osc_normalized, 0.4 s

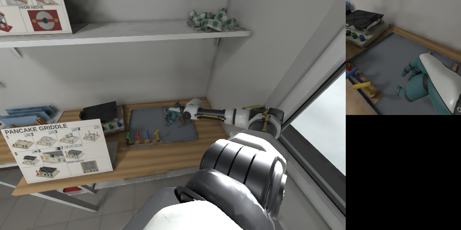R 416 -436 948, 15 55 -82, 93 -36 -7, 15, tips 15 26 124, 15 68 125, 6 43 74, -10 40 66, -21 39 59. Base. Head -49 46. Camera 43 -67 1556, 46 -52 -72, -75 -66 0

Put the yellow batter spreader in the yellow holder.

[0.018, 0.071, 0.133, 0.081, 0.034, 0.346, 0.70, 0.000, 0.000, 0.000, 0.000, 0.000, 0.000, 0.000, 0.000, 0.000, 0.000, 0.000, 0.000, 0.000, 0.000, 0.000, 0.000, 0.000, 0.000, 0.000, 0.000]
